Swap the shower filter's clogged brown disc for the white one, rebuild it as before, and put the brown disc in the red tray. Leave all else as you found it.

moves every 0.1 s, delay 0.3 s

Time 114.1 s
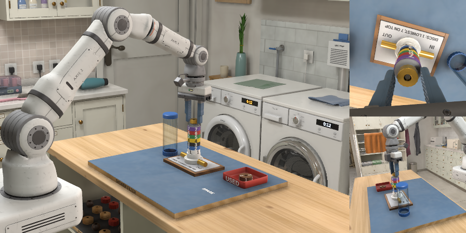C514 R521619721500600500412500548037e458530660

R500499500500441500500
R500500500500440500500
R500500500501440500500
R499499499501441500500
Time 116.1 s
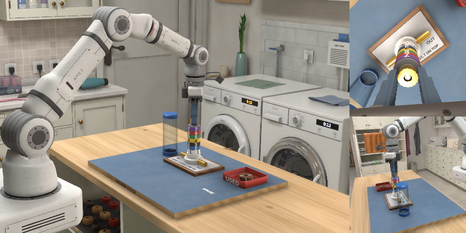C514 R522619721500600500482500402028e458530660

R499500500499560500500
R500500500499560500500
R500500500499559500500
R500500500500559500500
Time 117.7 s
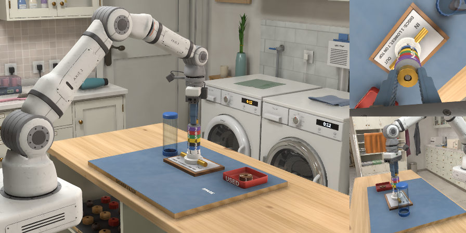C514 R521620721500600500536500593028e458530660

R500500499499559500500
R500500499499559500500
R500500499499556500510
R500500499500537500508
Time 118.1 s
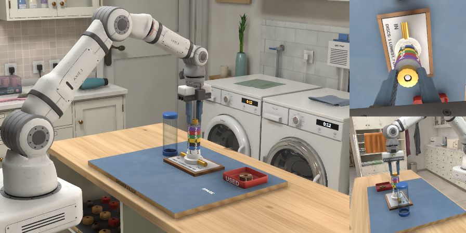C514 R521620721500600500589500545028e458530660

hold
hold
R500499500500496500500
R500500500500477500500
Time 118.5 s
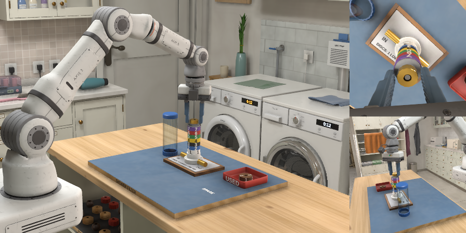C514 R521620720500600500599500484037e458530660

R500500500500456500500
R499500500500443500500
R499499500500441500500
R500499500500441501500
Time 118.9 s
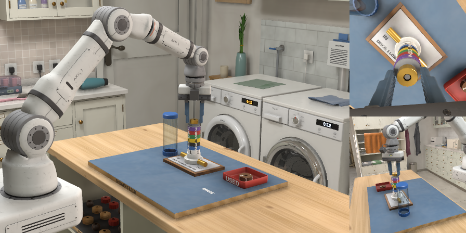C514 R522620720500600500600500504036e458530660

R500499500500441501500
R500500500500440500500
R500500500501440500500
R500500500501441500500
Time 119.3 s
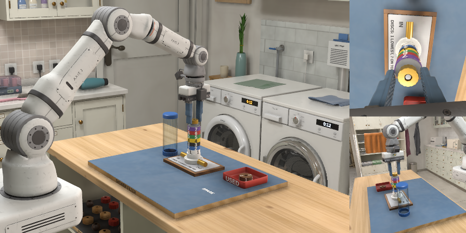C514 R521620721500600500557500582036e458530660

R500500499500441501500
R500500500500441500500
R500499500500441500500
R500499500500441500500
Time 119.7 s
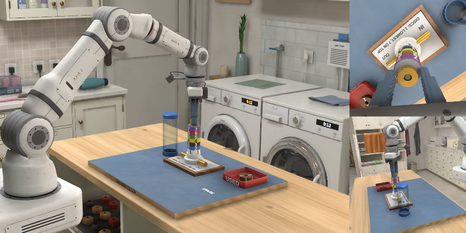C514 R521620721500600500477500597036e458530660

R500500500500441500500
R499500500500441500500
R499500499500440501500
R500499499500440501500
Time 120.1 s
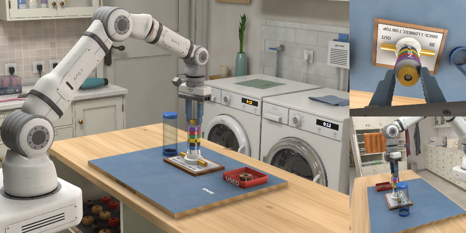C514 R522619721500600500418500557036e458530660

R500500500501441500500
R500500500501441500500
R499499500501441500500
R500499500500441500500
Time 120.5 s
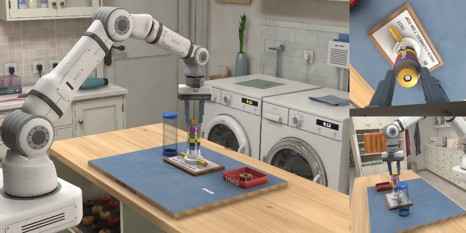C514 R521620720500600500403500478036e458530660

R500500500500441500500
R500500500500441500500
R500500500500444500500
R500500500500463500500
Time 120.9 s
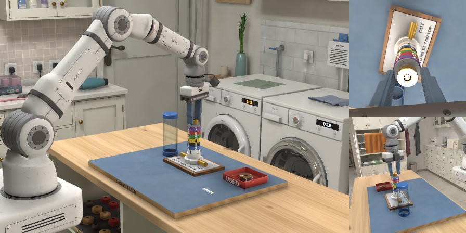C514 R521619721500600500451500413036e458530660

hold
hold
R500499499500500500482
hold
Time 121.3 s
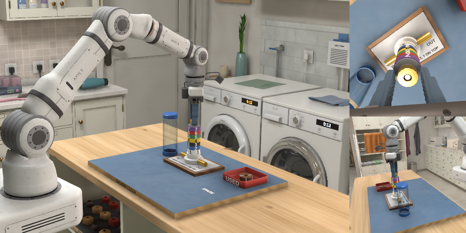C514 R521620721500600500512500401036e458530660

hold
R500500500
hold
hold
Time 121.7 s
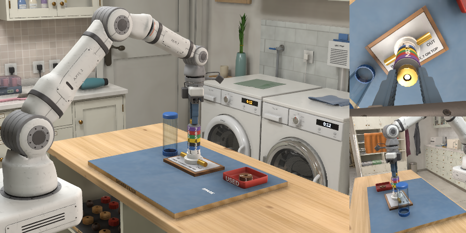C514 R521619721500600500512500401029e458530660

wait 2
R500500500500523500500
R500500500500546500500
R500500499500557500500
R500500499500558500500
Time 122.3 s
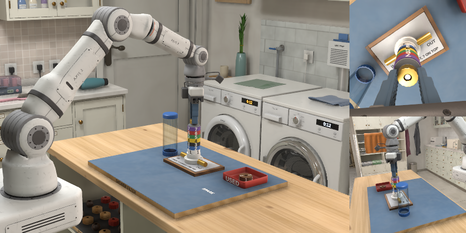C514 R521619721500600500511500401028e458530660

R500500499500558500500
R500500499500558500500
R500500499499558500500
R500500499499558500500
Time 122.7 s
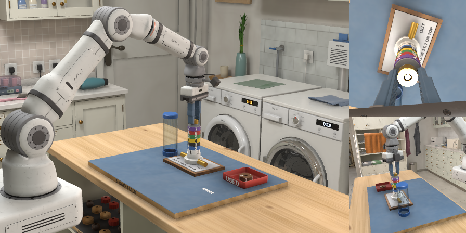C514 R521620721500600500437500423028e458530660

R500500499499558500500
R500500499499558500500
R500500499499558500500
R500500499499558500500
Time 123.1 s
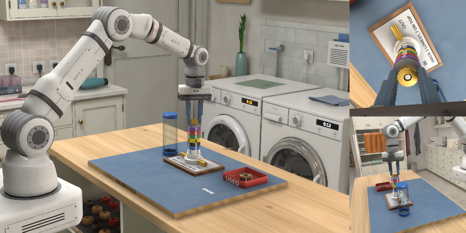C514 R521620721500600500400500493028e458530660

R500500499499558500500
R500500499499558500500
R500500499500558500500
R500500499499558499500
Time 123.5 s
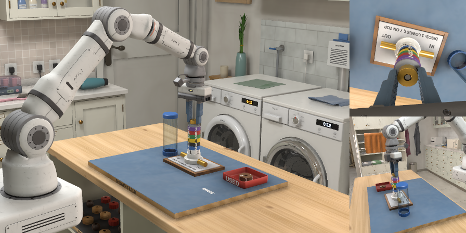C514 R521620721500600500426500568028e458530660

R500500499499558499500
R500500499499558500500
R500500499499558500500
R500500500499556500500
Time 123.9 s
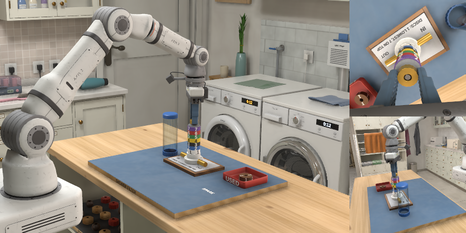C514 R521620721500600500509500600028e458530660

R500500500499548500500
R500500500499539500500
R500499500499534500500
R500498500500533500500
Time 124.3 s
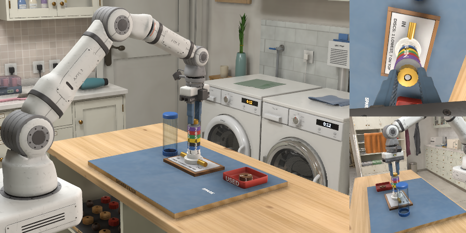C514 R521620721500600500575500566028e458530660

R500498500500533500500
R500497500500531500500
R500497500500521500500
hold
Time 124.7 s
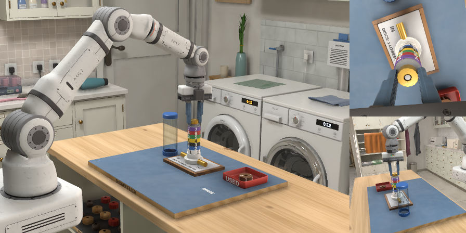C514 R521620721500600500596500526029e458530660

hold
hold
R500498500500500499517
hold
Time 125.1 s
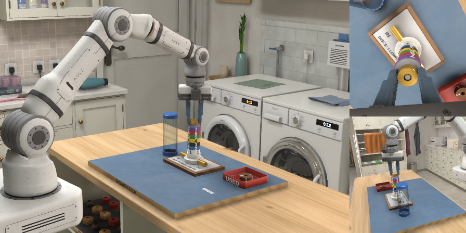C514 R521620721499600500600501508029e458530660

hold
R500498499500500500500
R499500499
hold
hold
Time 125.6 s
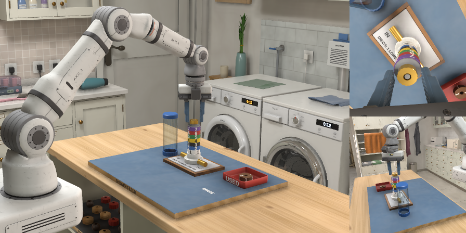C514 R522619721500600500600500508044e458530660

hold
R500495500500492500500
R500488500500482500500
R500480500500468500500
R499477501500457500540
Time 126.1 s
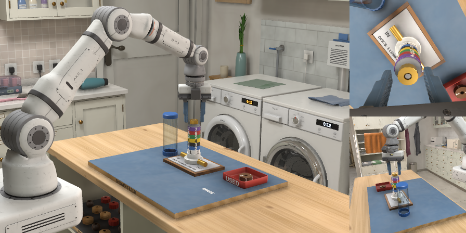C514 R521619721500600500599500512046e458529660

R496481506500448500540
R493489511500442501540
R491497515500439501536
R491500516500438500500
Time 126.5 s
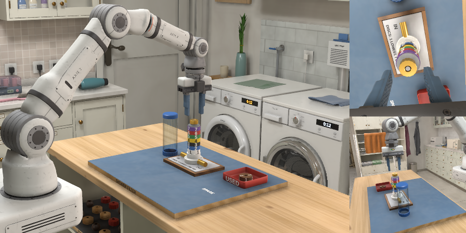C514 R521611721500600500584500555047e457528659

R490501517501438500500
R490501517501439501500
R490501516500439501500
R490502516500439500500
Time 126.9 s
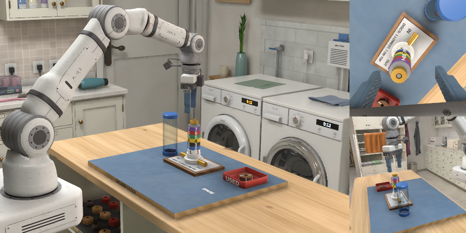C514 R517610728500600500503500600087e455529662

R490501517501438500500
R490500517501438500500
R490501516500439500500
R490501516500439500500
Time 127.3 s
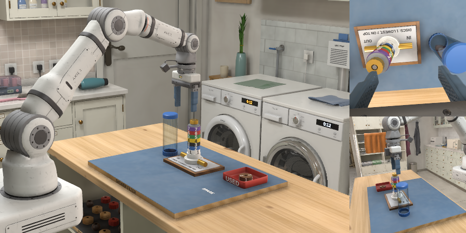C514 R513610734500600500434500575088e454530665

R490501516500439500500
R491501517500438501500
R491501517500438501500
R490501517501439500500
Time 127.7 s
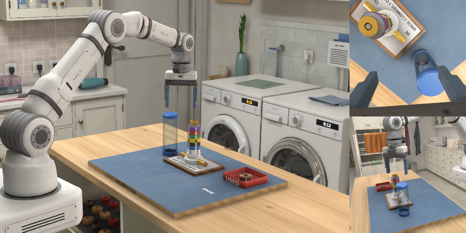C514 R509611740500600500400500498088e453533669

R490500515501443500500
R492500513501450500500
R494501510500462500500
R496501507500474500500
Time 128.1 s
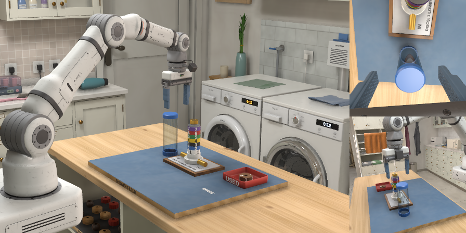C514 R505611748500600500444500417088e451536674

R498499503500486500500
hold
hold
hold
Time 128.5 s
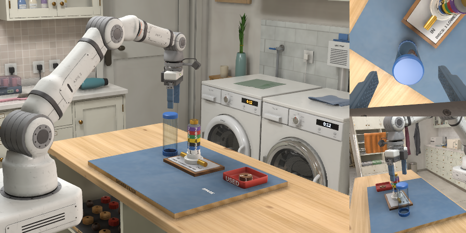C514 R503611751500600500481500402088e451538676

R498508500500500500488
R496517500
R493526501
R493529502
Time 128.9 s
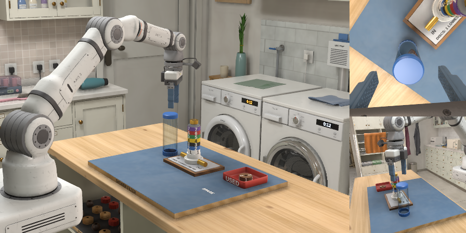C514 R503611751500600500482500402088e451538676

R494526501
R497519500
R499509500
hold
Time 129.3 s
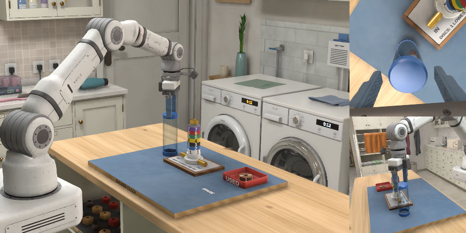C514 R500622752500600500483500402076e450539677

hold
hold
hold
R500500500500501500470
hold
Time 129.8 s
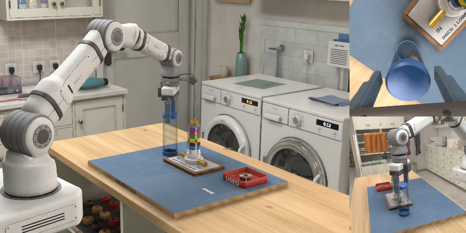C514 R500626752500600500483500402076e451540678

hold
hold
hold
hold
hold
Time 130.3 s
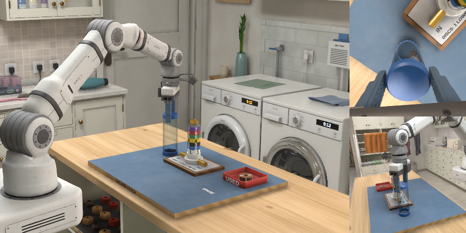C514 R500626752500600500482500402057e451540678

hold
R500490500500499500500
R500479500500498500500
R500464500501496500500
R500454499501496500500
R500448499500495500500
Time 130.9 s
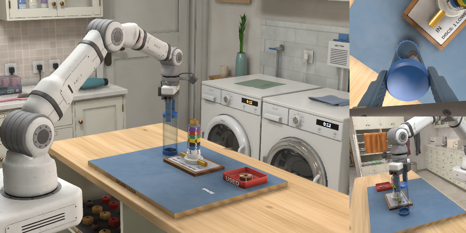C514 R500622752500600500483500401056e450539677

R500447500500495500500
R500447500500495500500
R502447498500495500500
R507451489500494500500
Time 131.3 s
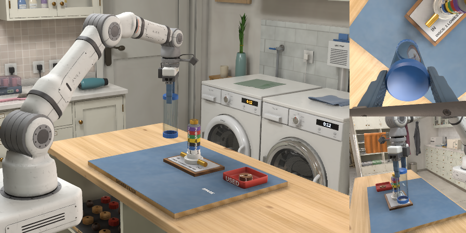C514 R500605751500600500489500401056e449536675

R513459480500494500500
R521473469500494500500
R526486461500494500500
R529495456500494501500
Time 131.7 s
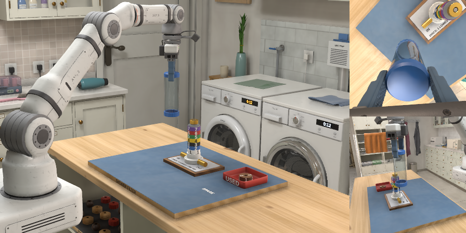C514 R502585749500600500497500400056e449534673

R528498455500494500500
R526499459500495500500
R522500465500496500500
R516504477500497500500
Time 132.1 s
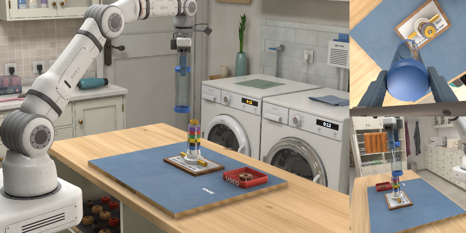C514 R513580733499600500505500400056e452528665

R509508487499497500500
R503507495
hold
hold
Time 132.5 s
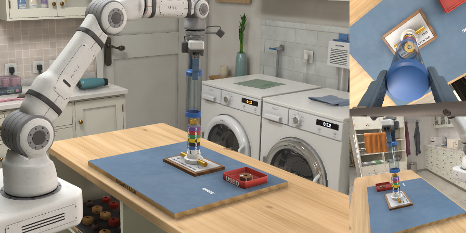C514 R521581721500600501511501401056e454525657

hold
hold
hold
R499505500
R499512500
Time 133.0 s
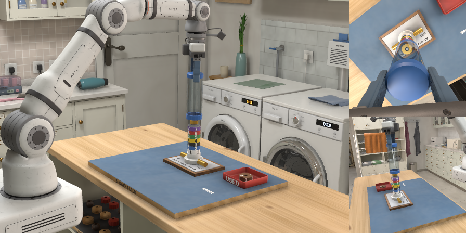C514 R522582720500600500512500401056e454525657

R499515500
R500514500
R500512500
R500510499
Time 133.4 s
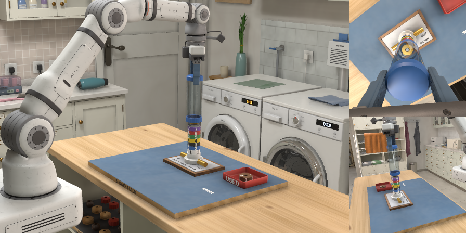C514 R521585721500600500512500401056e454525657

R500506499
hold
hold
hold
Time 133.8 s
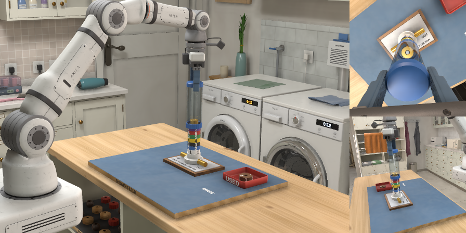C514 R522590721500600500512500401056e455525657

hold
R499510500
R499522500
R500536500
R500542500
R500541500
